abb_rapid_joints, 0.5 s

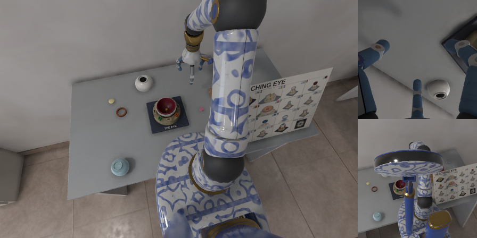R joints 15 35 9 99 -7 47 -109, 533 -68 128, -1 0 -100, -28 96 1, 100, tips 0 -58 147, 50 29 147, -50 29 147. Torso joints 579. Base. Head -15 64. Camera 0 135 762, 42 -11 -90, -26 -97 0
MoveAbsJ [15.2,34.9,9.3,98.9,-7.2,47.4,-109.0], vmax, fine, tool0;
g_MoveTo 99.5;
Set_thumb [0.0,-57.9,146.5];
Set_index [50.2,28.9,146.7];
Set_middle [-49.7,28.7,146.6];
Set_torso [578.9];
Set_base [0.0,0.0,0.0];
Set_head [-15.0,63.9];

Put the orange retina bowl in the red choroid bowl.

MoveAbsJ [25.6,48.7,8.8,74.7,-8.0,57.5,-121.6], vmax, fine, tool0;
g_MoveTo 99.8;
Set_thumb [0.0,-57.7,146.5];
Set_index [50.5,29.0,146.7];
Set_middle [-50.0,28.8,146.5];
Set_head [-14.9,63.9];
